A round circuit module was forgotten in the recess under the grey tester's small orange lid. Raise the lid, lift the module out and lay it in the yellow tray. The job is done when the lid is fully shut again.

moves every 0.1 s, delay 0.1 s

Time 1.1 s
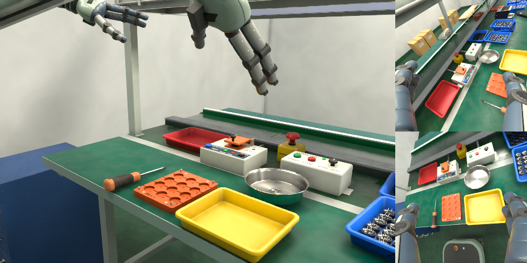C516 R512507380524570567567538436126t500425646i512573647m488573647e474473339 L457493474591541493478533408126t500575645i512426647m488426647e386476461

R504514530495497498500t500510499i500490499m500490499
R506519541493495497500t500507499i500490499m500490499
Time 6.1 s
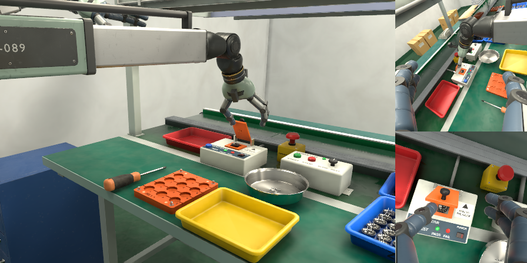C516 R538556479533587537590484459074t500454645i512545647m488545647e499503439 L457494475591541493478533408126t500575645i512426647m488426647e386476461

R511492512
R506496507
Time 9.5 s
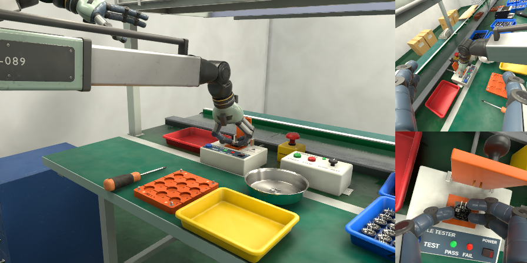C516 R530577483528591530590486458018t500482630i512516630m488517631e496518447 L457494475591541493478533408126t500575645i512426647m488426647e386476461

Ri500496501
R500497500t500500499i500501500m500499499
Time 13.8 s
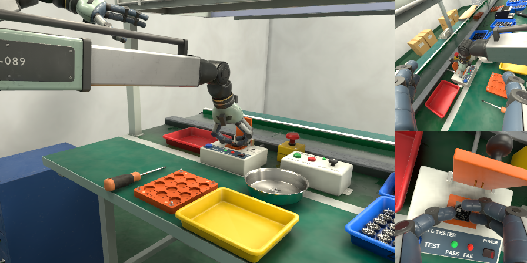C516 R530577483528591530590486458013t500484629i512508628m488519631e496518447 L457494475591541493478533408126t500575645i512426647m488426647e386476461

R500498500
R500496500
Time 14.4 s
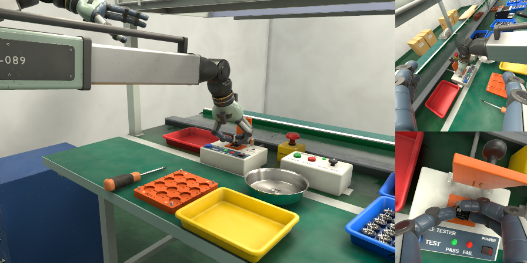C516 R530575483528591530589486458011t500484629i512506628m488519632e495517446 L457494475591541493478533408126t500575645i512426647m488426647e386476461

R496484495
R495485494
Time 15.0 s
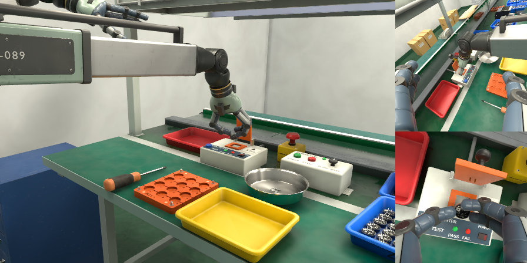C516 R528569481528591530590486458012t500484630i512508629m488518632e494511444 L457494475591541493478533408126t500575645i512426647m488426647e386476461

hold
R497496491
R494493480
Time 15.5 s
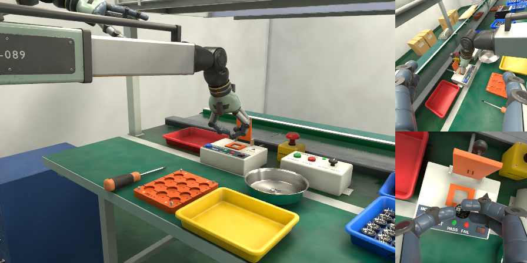C516 R527567477528591530589486458012t500484630i512508629m488518632e492511442 L457494475591541493478533408126t500575645i512426647m488426647e386476461

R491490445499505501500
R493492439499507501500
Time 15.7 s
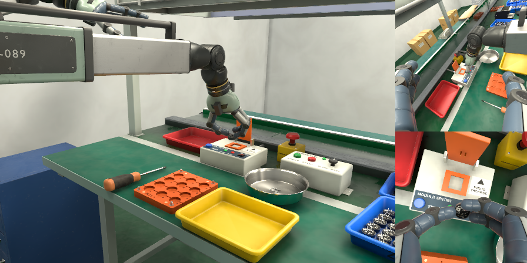C516 R525566469529591530589486456012t500484630i512508629m488518632e490509435 L457494475591541493478533408126t500575645i512426647m488426647e386476461

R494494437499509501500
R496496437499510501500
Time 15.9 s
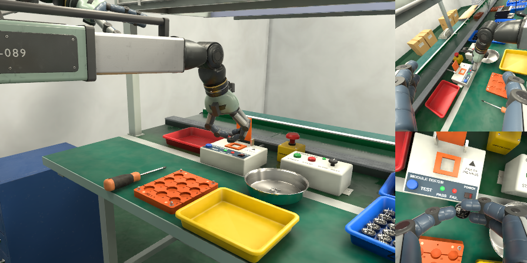C516 R523564457530591528587487452012t500484630i512508629m488518632e488508426 L457494475591541493478533408126t500575645i512426647m488426647e386476461

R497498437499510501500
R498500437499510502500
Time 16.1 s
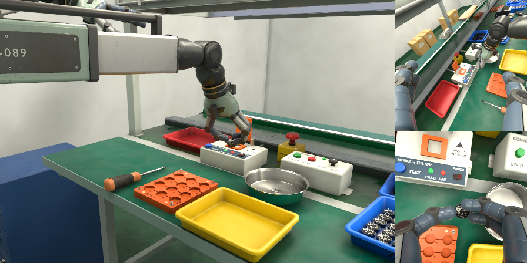C516 R523564446531591526584487447012t500484630i512508629m488518632e485507416 L457494474591541493478533408126t500575645i512426647m488426647e386476461

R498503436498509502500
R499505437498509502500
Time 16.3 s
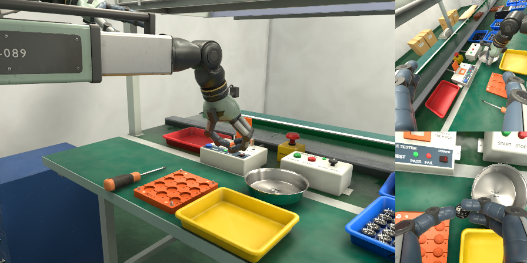C516 R522564435531592524580488442012t500484630i512508629m488518632e483507407 L457494474591541493478533408126t500575645i512426647m488426647e386476461

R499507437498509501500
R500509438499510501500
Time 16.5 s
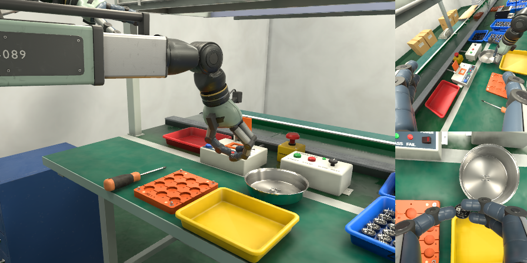C516 R522565426532592522578488439012t500484630i512508629m488518632e482507399 L457494474591541493478533408126t500575645i512426647m488426647e386476461

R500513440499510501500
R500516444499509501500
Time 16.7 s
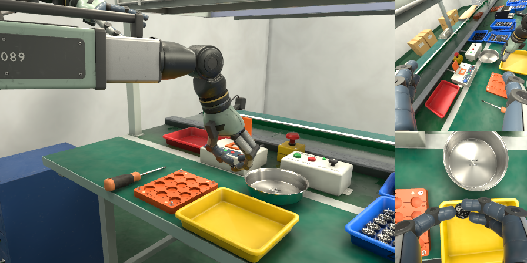C516 R522567412532593519573488433012t500484630i512508629m488518632e480508390 L457493474591541493478533408126t500575645i512426647m488426647e386476461

R500519453499508501500
R500519463499507501500
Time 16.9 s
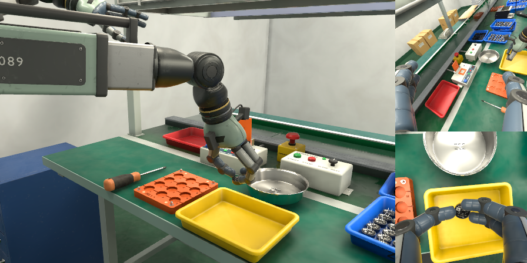C516 R521569405533593517571488430012t500484630i512508629m488518632e479510382 L457493474591541493478533408126t500575645i512426647m488426647e386476461

R500518475499505501500
R500515484499503500500
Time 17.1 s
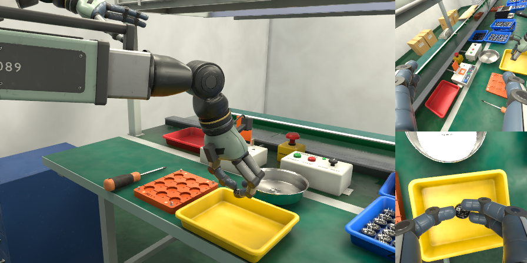C516 R521574396533593515567489426012t500484630i512508629m488518632e479513377 L457493474591541493478533408126t500575645i512426647m488426647e386476461

R500510491499502500500
hold
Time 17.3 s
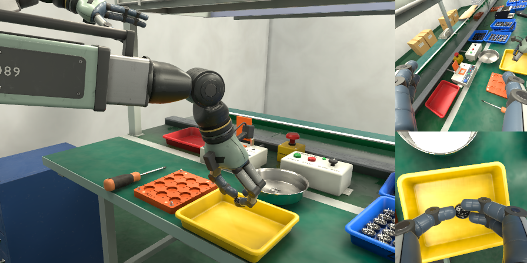C516 R521577393533593514566488425012t500484630i512508629m488518632e479515375 L457493474591541493478533408126t500575645i512426647m488426647e386476461

hold
hold
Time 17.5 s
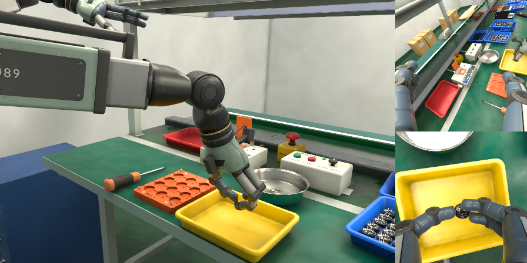C516 R521577393533593514565488425012t500484630i512508629m488518632e478516375 L457493474591541493478533408126t500575645i512426647m488426647e386476461

hold
hold
R499499501
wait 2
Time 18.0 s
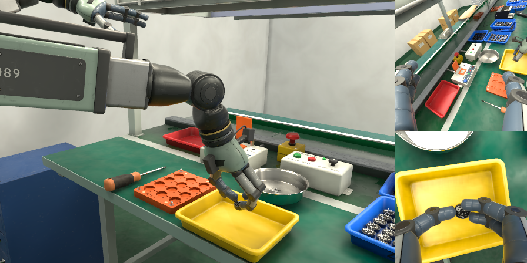C516 R521577393533593514565488425012t500484630i512508629m488518632e478516375 L457493474591541493478533408126t500575645i512426647m488426647e386476461

R500499501
hold
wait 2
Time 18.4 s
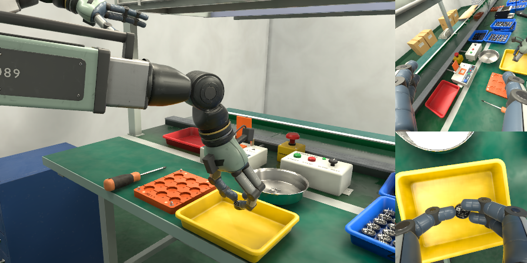C516 R521577393533593514565488425012t500484630i512508629m488518632e478516375 L457493474591541493478533408126t500575645i512426647m488426647e386476461

R500506500
R500513500
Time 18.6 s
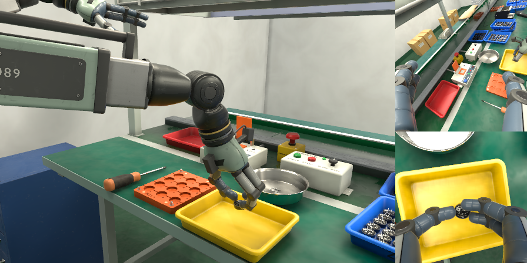C516 R521577393533593514565488425012t500484630i512508629m488518632e478516375 L457493474591541493478533408126t500575645i512426647m488426647e386476461

R500519500
R500520500
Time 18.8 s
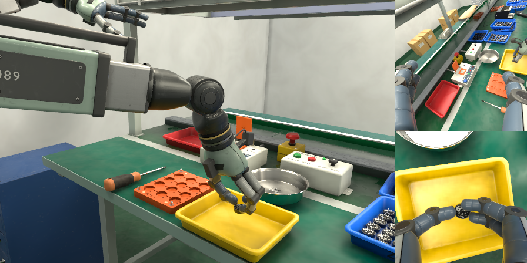C516 R521580393533593514565488425012t500484630i512508629m488518632e479518375 L457493474591541493478533408126t500575645i512426647m488426647e386476461

R499519500
R499516500
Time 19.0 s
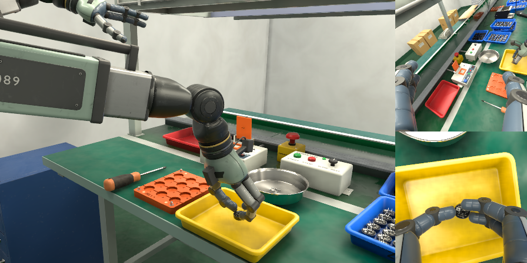C516 R521584393533593514565488425012t500484630i512508629m488518632e479521375 L457493474591541493478533408126t500575645i512426647m488426647e386476461

R500512500
R500508500
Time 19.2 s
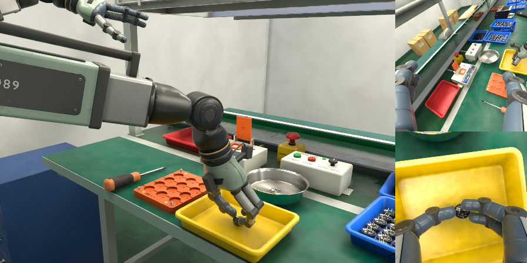C516 R521587393533593514565488425012t500484630i512508629m488518632e479523375 L457493474591541493478533408126t500575645i512426647m488426647e386476461

hold
Rt500503499m500492496
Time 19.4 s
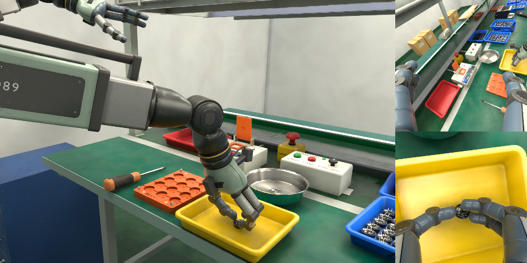C516 R521588393533593514565488425012t500484629i512508629m488519632e479525375 L457493474591541493478533408126t500575645i512426647m488426647e386476461

Ri500499500
Rt500504499m500490495
Ri500499499
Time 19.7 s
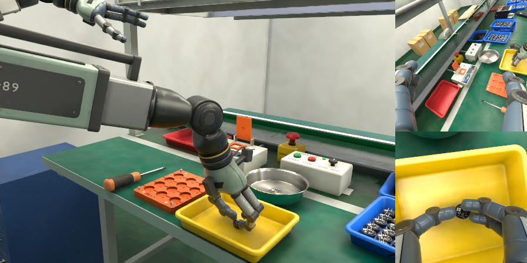C516 R521588393533593514565488425012t500484629i512508629m488519632e479525375 L457493474591541493478533408126t500575645i512426647m488426647e386476461

Rm500492496
R500502500t500501500i500500499m500497499
Rt500499500i500502501m500501500
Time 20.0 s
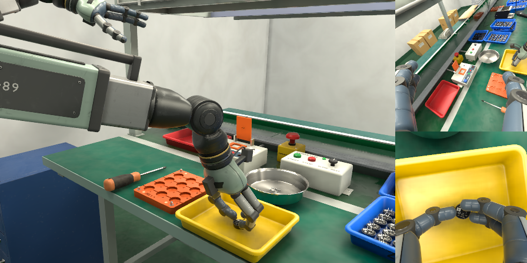C516 R521588393533593514565488425011t500484629i512507628m488519632e479525375 L457493474591541493478533408126t500575645i512426647m488426647e386476461

Rt500496500i500504501m500503500
Rt500494501i500506501m500505500
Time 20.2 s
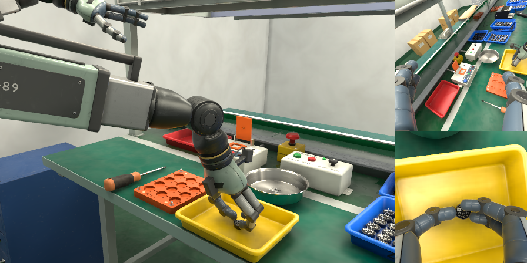C516 R521589393533593514565488425012t500484629i512508629m488519632e479525375 L457494474591541493478533408126t500575645i512426647m488426647e386476461

Ri500510501m500503499
Ri500509501m500499499
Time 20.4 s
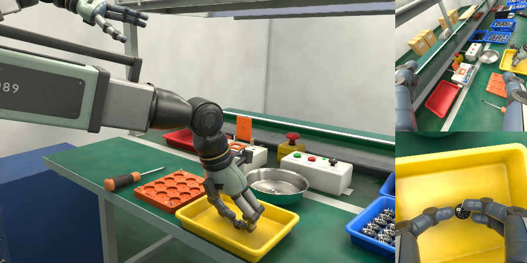C516 R521589393533593514565488425020t500480629i512512629m488522632e479525375 L457494474591541493478533408126t500575645i512426647m488426647e386476461

Rt500499500
R500498500
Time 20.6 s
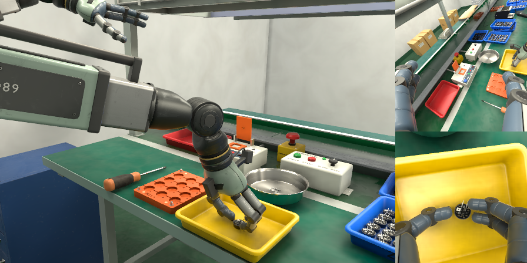C516 R521589393533593514565488425024t500479630i512518630m488522631e479525375 L457493474591541493478533408126t500575645i512426647m488426647e386476461

R500492501
R500483502i500501500
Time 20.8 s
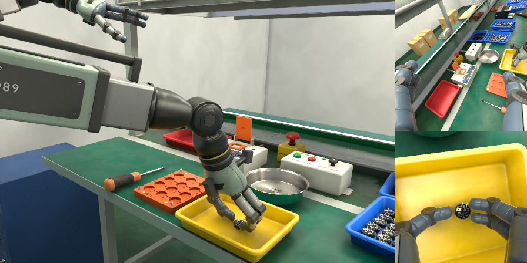C516 R521589393533593514565488425024t500479630i512519630m488521631e479525375 L457493474591541493478533408126t500575645i512426647m488426647e386476461

R500471507
R500461514501499499500
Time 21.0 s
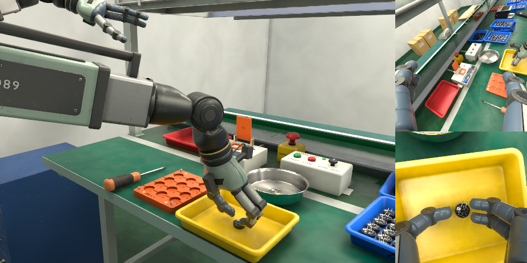C516 R521585393533593514565488425025t500479630i512520630m488521631e479524375 L457493474591541493478533408126t500575645i512426647m488426647e386476461

R501454525502497497500
R501453536503494496500
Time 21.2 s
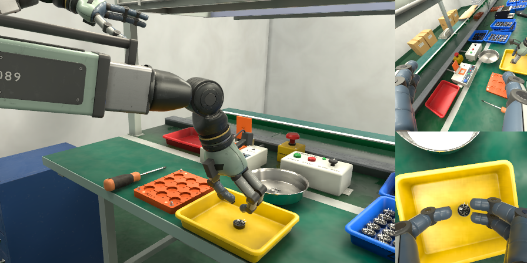C516 R521578396534593515565488425025t500479630i512520630m488521631e479519377 L457493474591541493478533408126t500575645i512426647m488426647e386476461

R502457546504492495500
R503463553505492495500
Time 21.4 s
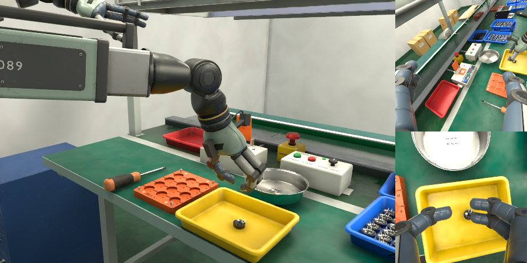C516 R522570403535592517568488428025t500479630i512520630m488521631e478512380 L457493474591541493478533408126t500575645i512426647m488426647e386476461

R504469558505492495500
R504474561505492494500
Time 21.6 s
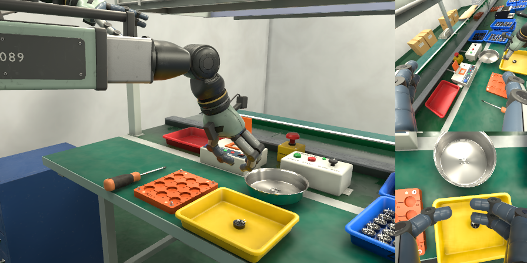C516 R523563413537590522571487431025t500479630i512520630m488521631e478508385 L457493474591541493478533408126t500575645i512426647m488426647e386476461

R505478563505492494500
R505482563505492494500
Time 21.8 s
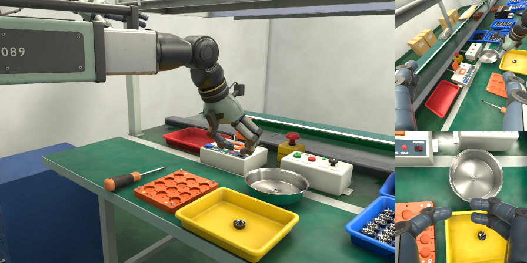C516 R524559424539588526574486434025t500479630i512520630m488521631e479505392 L457494474591541493478533408126t500575645i512426647m488426647e386476460

R506485564505492495500
R506487564505491494500
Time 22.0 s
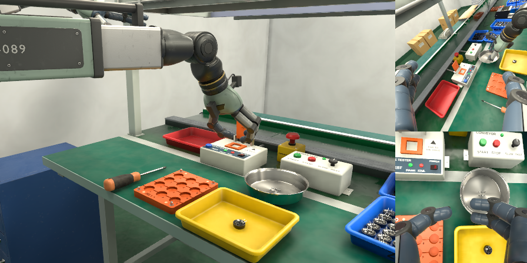C516 R525556435541586530577486437025t500479630i512520630m488521631e480503400 L457493474591541493478533408126t500575645i512426647m488426647e386476460

R507490565505491494500
R507492565505492494500
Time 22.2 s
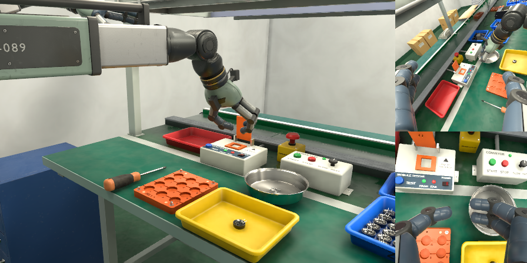C516 R526554447542584535579484441025t500479630i512520630m488521631e481502408 L457493474591541493478533408126t500575645i512426647m488426647e386476461

R508494565506492495500
R509495564506492495500
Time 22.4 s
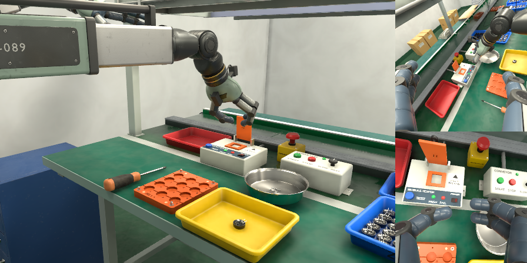C516 R528553459543581539582483445025t500479630i512520630m488521631e483502416 L457493474591541493478533408126t500575645i512426647m488426647e386476461

R511497561505492495500
R513498558504493495500
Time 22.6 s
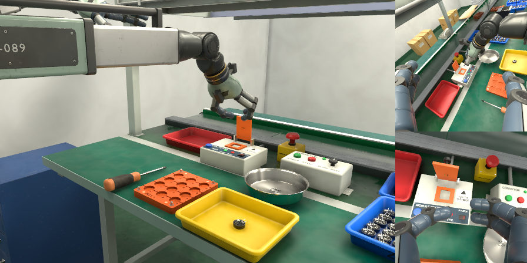C516 R530552470543579544584483448025t500479630i512520630m488521631e485503424 L457494474591541493478533408126t500575645i512426647m488426647e386476461

R515499552503495496500
R517500545502497497500
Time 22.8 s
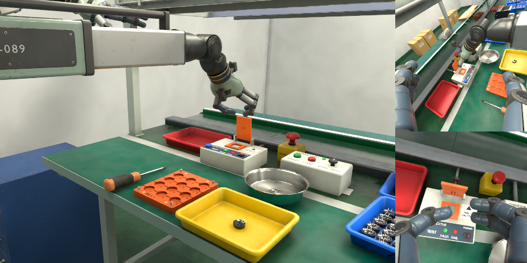C516 R532552480544577547585481451025t500479630i512520630m488521631e488504432 L457494475591541493478533408126t500575645i512426647m488426647e386476461

R518505536
R517510528
